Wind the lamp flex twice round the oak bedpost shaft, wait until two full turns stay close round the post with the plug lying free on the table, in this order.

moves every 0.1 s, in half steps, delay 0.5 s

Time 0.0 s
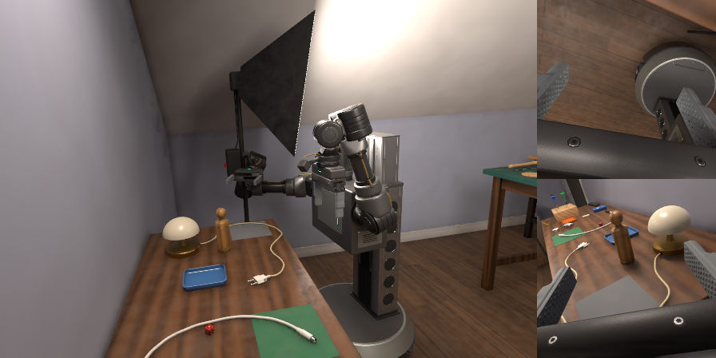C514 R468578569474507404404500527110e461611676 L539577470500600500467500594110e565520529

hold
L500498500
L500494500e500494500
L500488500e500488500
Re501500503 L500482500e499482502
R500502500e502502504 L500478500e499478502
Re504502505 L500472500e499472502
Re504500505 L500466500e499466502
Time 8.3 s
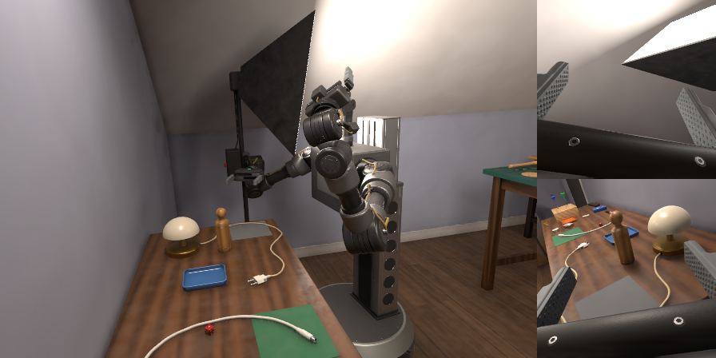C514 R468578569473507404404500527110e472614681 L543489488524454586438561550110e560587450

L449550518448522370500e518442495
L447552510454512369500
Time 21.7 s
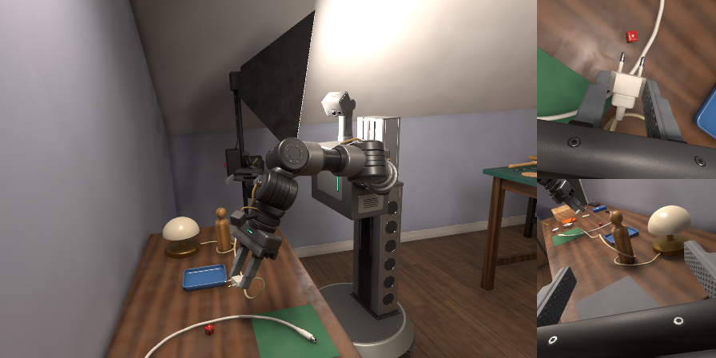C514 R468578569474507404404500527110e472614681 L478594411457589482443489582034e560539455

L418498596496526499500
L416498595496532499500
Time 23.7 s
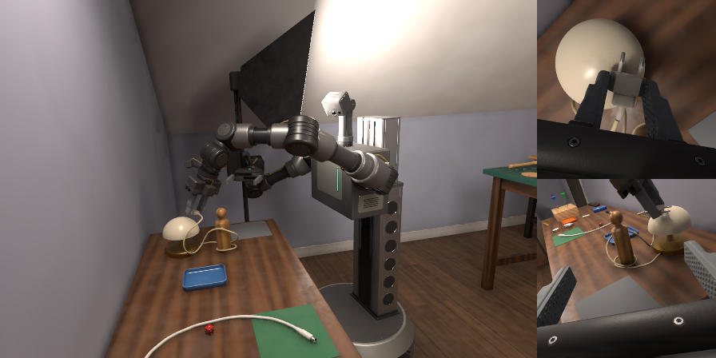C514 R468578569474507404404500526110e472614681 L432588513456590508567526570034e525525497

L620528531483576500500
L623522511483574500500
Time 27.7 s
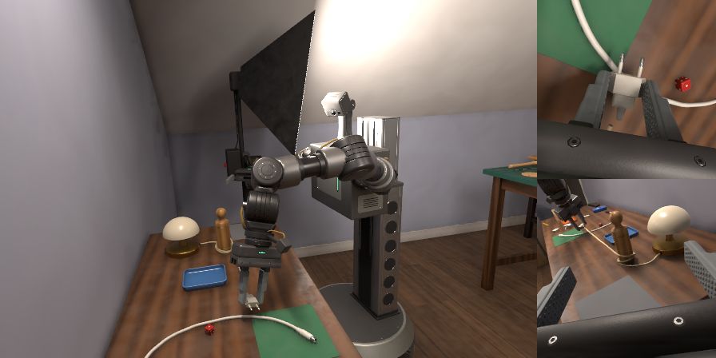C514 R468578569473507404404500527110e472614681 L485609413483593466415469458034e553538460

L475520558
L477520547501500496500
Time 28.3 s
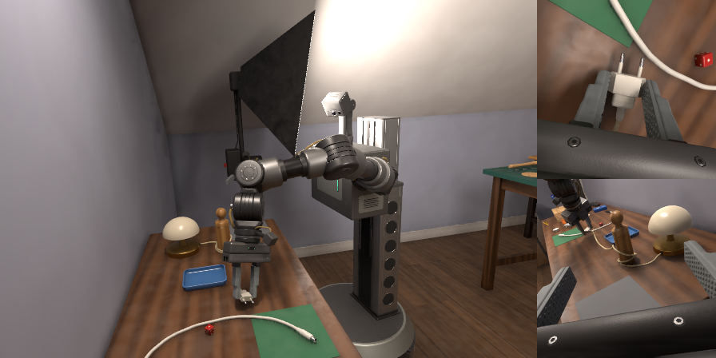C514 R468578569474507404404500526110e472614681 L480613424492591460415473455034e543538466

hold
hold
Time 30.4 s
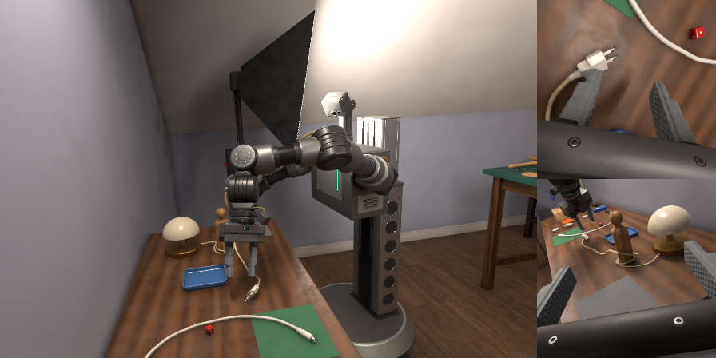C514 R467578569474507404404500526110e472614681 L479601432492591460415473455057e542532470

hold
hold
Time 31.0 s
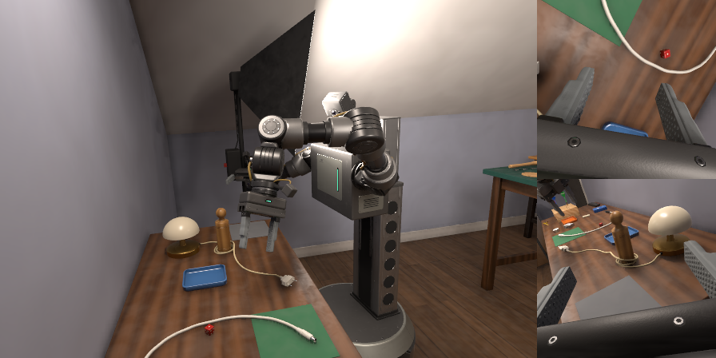C514 R468578569474507404404500526110e472614681 L489584428482589458418463456064e561521465

hold
hold
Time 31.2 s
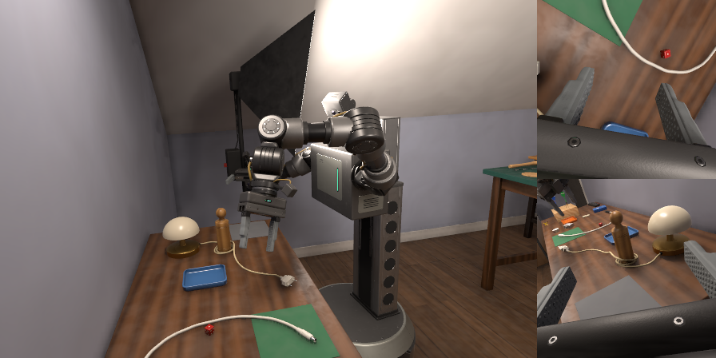C514 R468578569474507404404500527110e472614681 L489584428483589458418463456064e561521465

hold
hold
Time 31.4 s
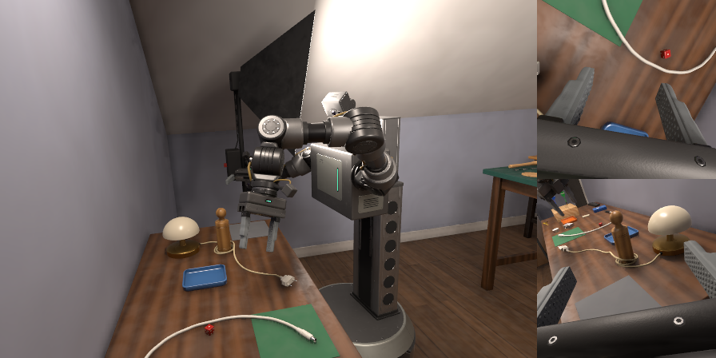C514 R468578569474507404404500527110e472614681 L489584428483589458418463456064e561521465

hold
hold
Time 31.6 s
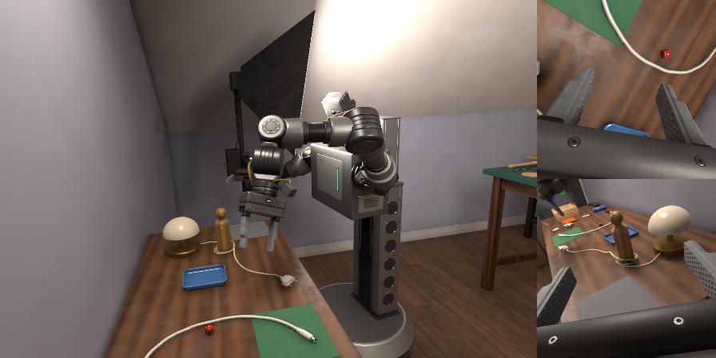C514 R468578569474507404404500526110e472614681 L489584428483589458418463456064e561521465

hold
hold
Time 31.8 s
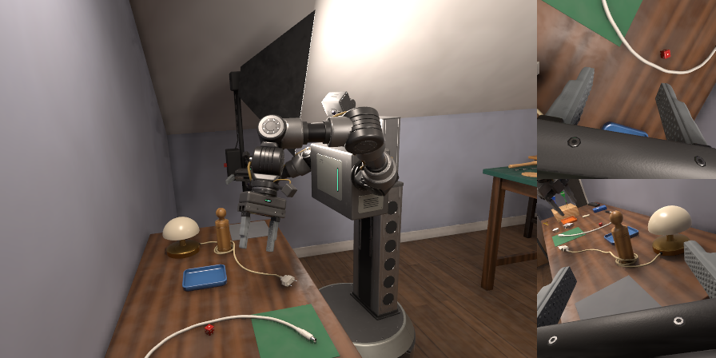C514 R468578569474507404404500526110e472614681 L489584428483589458418463456064e561520465

hold
hold
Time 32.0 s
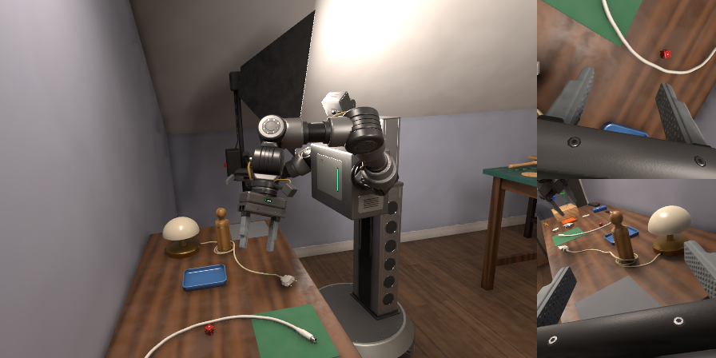C514 R468578569474507404404500526110e472614681 L489584428483589458418463456064e561520465

hold
hold
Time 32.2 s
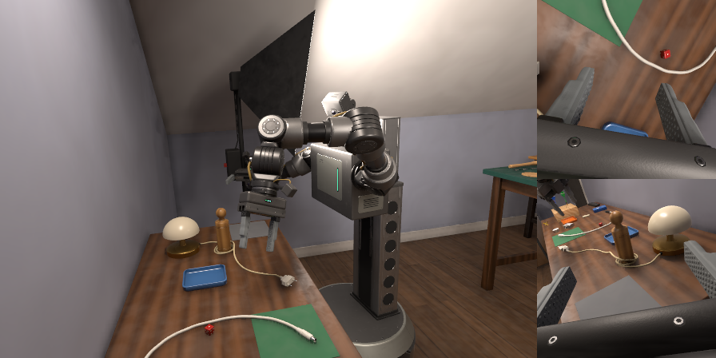C514 R468578569474507404404500526110e472614681 L489584428483589458418463456064e561520465

hold
hold
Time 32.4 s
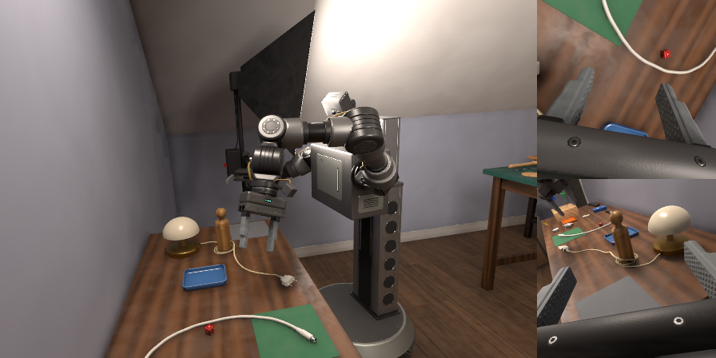C514 R468578569474507404404500526110e472614681 L489584428483589458418463456064e561520465

hold
hold
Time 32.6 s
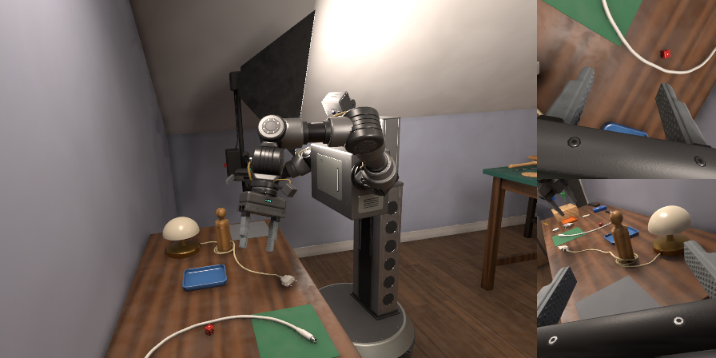C514 R468578569474507404404500526110e472614681 L489584428483589458418463456064e561520465

hold
hold
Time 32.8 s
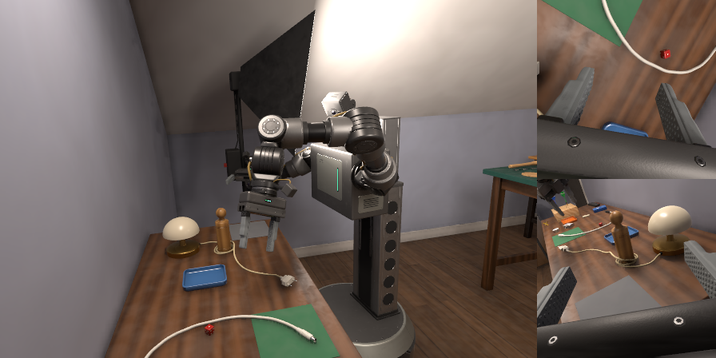C514 R468578569474507404404500526110e472614681 L489584428483589458418463456064e561520465

hold
hold
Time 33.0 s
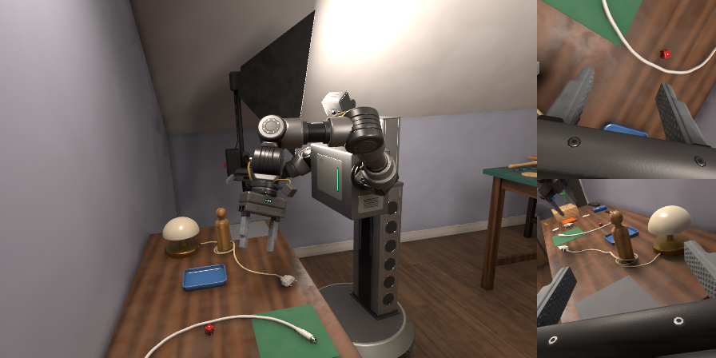C514 R468578569474507404404500526110e472614681 L489584428483589458418463456064e561520465

hold
hold
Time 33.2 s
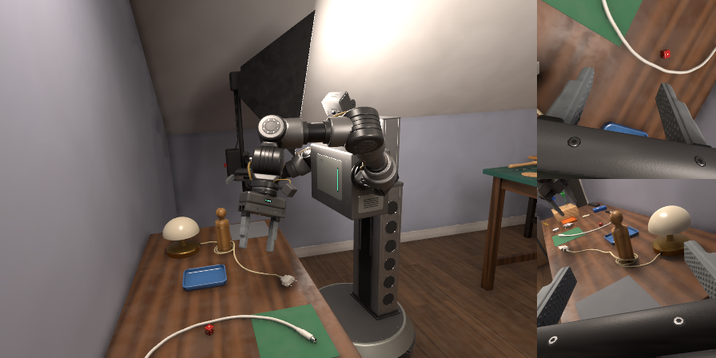C514 R468578569474507404404500526110e472614681 L489584428483589458418463456064e561520465

hold
hold
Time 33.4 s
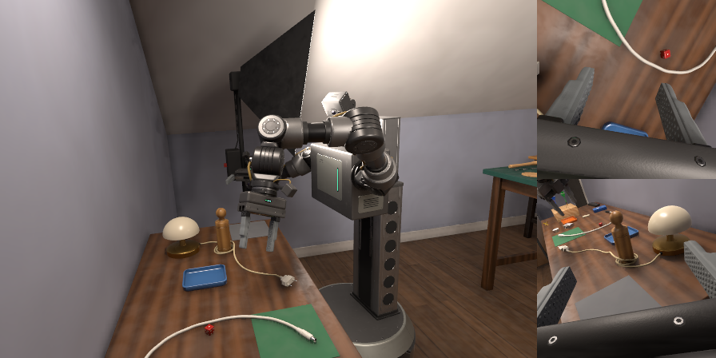C514 R468578569474507404404500526110e472614681 L489584428483589458418463456064e561520465

hold
hold
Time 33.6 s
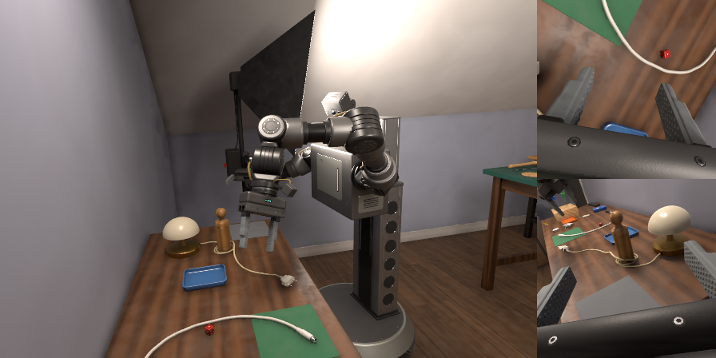C514 R468578569474507404404500526110e472614681 L489584428483589458418463456064e561520465

hold
hold
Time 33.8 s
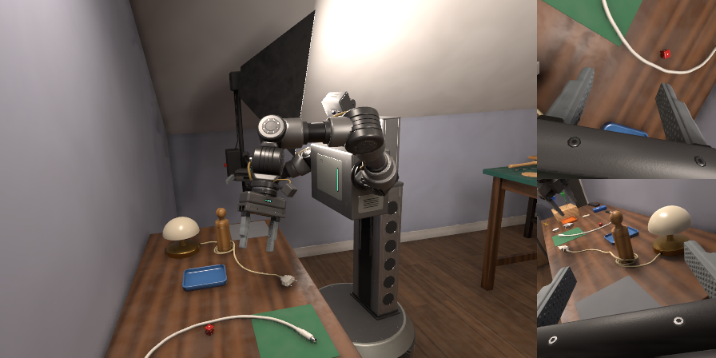C514 R468578569474507404404500526110e472614681 L489584428483589458418463456064e561520465

hold
hold
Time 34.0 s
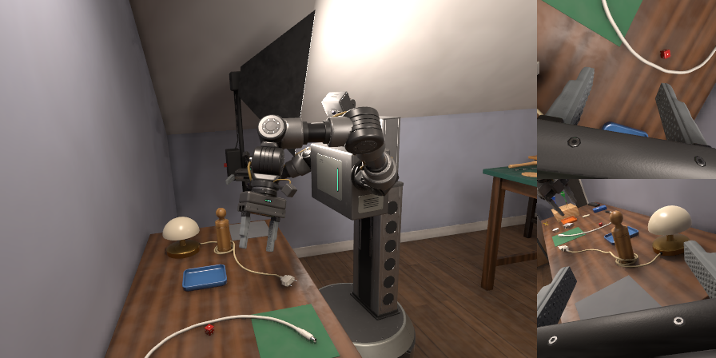C514 R468578569474507404404500526110e472614681 L489584428483589458418463456064e561520465

hold
hold
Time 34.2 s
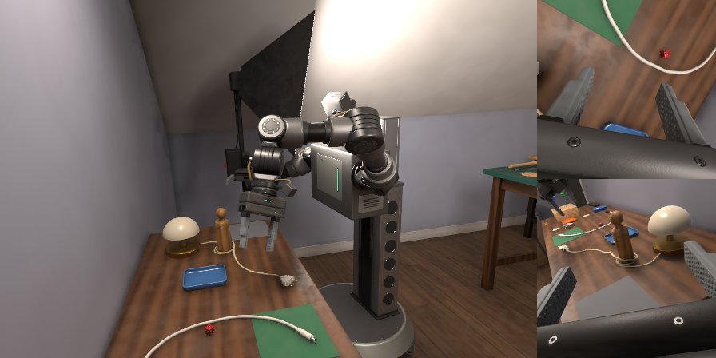C514 R468578569474507404404500526110e472614681 L489584428483589458418463456064e561520465

hold
hold
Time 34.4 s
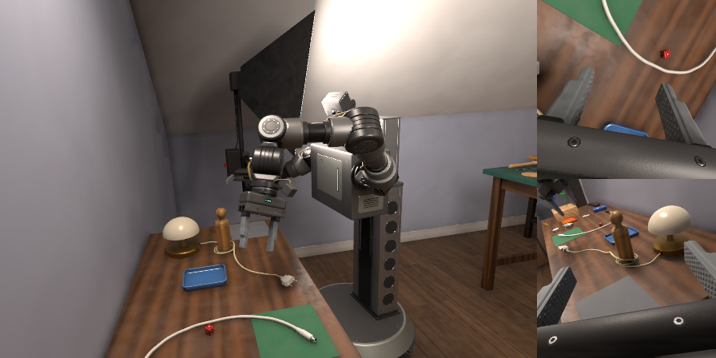C514 R468578569474507404404500526110e472614681 L489584428483589458418463456064e561520465

hold
hold
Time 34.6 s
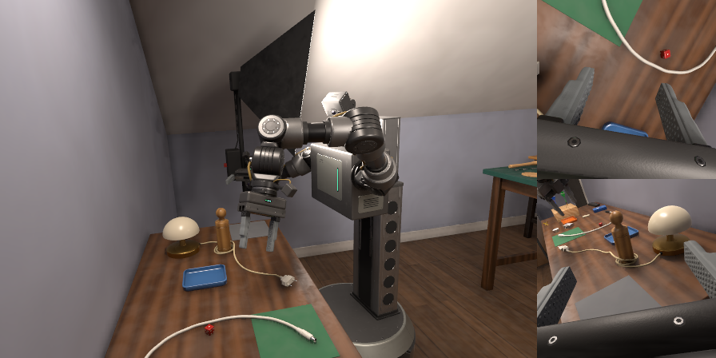C514 R468578569474507404404500526110e472614681 L489584428483589458418463456064e561520465

hold
hold
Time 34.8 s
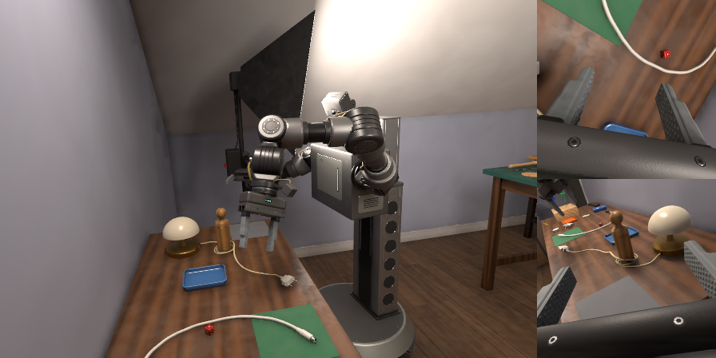C514 R468578569474507404404500526110e472614681 L489584428483589458418463456064e561520465

hold
hold
